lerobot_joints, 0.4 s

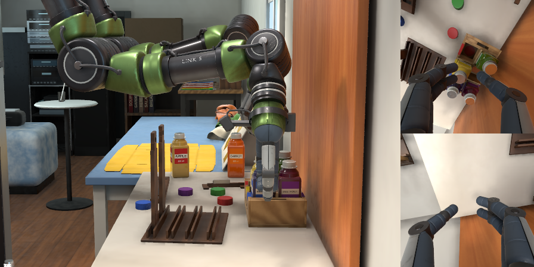R joints 13 19 80 -36 -92 -103, 568 -392 160, 1 7 -100, 7 100 7, 32, tips 0 -25 145, 12 24 147, -12 24 146. L joints -24 19 87 -27 -79 -139, 590 46 201, -6 3 -100, 94 33 -5, 32, tips 0 25 145, 12 -24 146, -12 -24 146. Torso joints 771. Base. Camera 475 -1487 425, -2 99 -15, 100 2 0
{"right_j1.pos": 13.1, "right_j2.pos": 19.0, "right_j3.pos": 80.4, "right_j4.pos": -35.6, "right_j5.pos": -92.1, "right_j6.pos": -102.8, "right_grip.pos": 25, "right_thumb_x.pos": 0.0, "right_thumb_y.pos": -24.9, "right_thumb_z.pos": 145.4, "right_index_x.pos": 11.5, "right_index_y.pos": 23.8, "right_index_z.pos": 146.5, "right_middle_x.pos": -11.5, "right_middle_y.pos": 23.8, "right_middle_z.pos": 146.4, "left_j1.pos": -24.1, "left_j2.pos": 18.9, "left_j3.pos": 86.9, "left_j4.pos": -26.8, "left_j5.pos": -79.2, "left_j6.pos": -138.8, "left_grip.pos": 26, "left_thumb_x.pos": 0.0, "left_thumb_y.pos": 25.2, "left_thumb_z.pos": 144.9, "left_index_x.pos": 11.5, "left_index_y.pos": -24.1, "left_index_z.pos": 146.4, "left_middle_x.pos": -11.5, "left_middle_y.pos": -24.1, "left_middle_z.pos": 146.4, "t1.pos": 771.4, "forward.pos": 0.0, "left.pos": 0.0, "turn_left.pos": 0.0}

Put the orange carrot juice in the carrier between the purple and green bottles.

{"right_j1.pos": 13.1, "right_j2.pos": 19.0, "right_j3.pos": 80.4, "right_j4.pos": -35.6, "right_j5.pos": -92.0, "right_j6.pos": -102.8, "right_grip.pos": 25, "right_thumb_x.pos": 0.0, "right_thumb_y.pos": -24.8, "right_thumb_z.pos": 145.1, "right_index_x.pos": 11.5, "right_index_y.pos": 23.5, "right_index_z.pos": 146.5, "right_middle_x.pos": -11.5, "right_middle_y.pos": 23.9, "right_middle_z.pos": 146.3, "left_j1.pos": -8.8, "left_j2.pos": 13.0, "left_j3.pos": 99.4, "left_j4.pos": -26.2, "left_j5.pos": -83.1, "left_j6.pos": -140.6, "left_grip.pos": 27, "left_thumb_x.pos": 0.0, "left_thumb_y.pos": 26.3, "left_thumb_z.pos": 145.7, "left_index_x.pos": 11.5, "left_index_y.pos": -24.7, "left_index_z.pos": 146.4, "left_middle_x.pos": -11.5, "left_middle_y.pos": -25.1, "left_middle_z.pos": 146.4, "t1.pos": 771.4, "forward.pos": 0.0, "left.pos": -0.2, "turn_left.pos": 0.0}
